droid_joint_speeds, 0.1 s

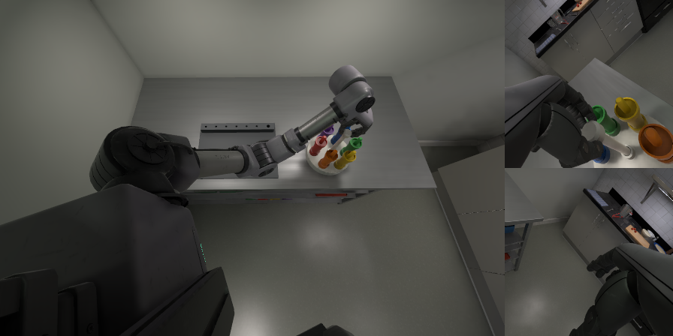R joints -9 120 130 72 -39 61, 486 -386 1225, 0 0 -100, 100 0 0, 96, tips 15 -12 123, 26 105 124, 5 106 125, -16 106 122, -40 102 103. L joints 40 5 88 22 -95 -24, 640 254 1063, 0 1 -100, -87 50 1, 24, tips 15 -26 124, 22 -65 125, 5 -65 125, -12 -43 56, -28 -40 51. Torso joints 766. Base. Head 69 69. Camera 180 52 1613, 13 34 -93, 93 -36 0

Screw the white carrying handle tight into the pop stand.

[0.00, 0.00, 0.00, 0.00, 0.00, -0.01, 0.00, 0.000, 0.000, 0.000, 0.000, 0.000, 0.000, 0.000, 0.000, 0.000, 0.000, 0.000, 0.000, 0.000, 0.000, 0.000, 0.43, 0.21, -0.73, 0.99, -0.41, -1.54, 0.90, -0.004, 0.049, 0.021, 0.000, -0.025, 0.000, 0.000, -0.016, 0.008, 0.000, 0.000, 0.000, 0.000, 0.000, 0.000, 0.000, 0.000, 0.000, 0.00, 0.00, 0.00]
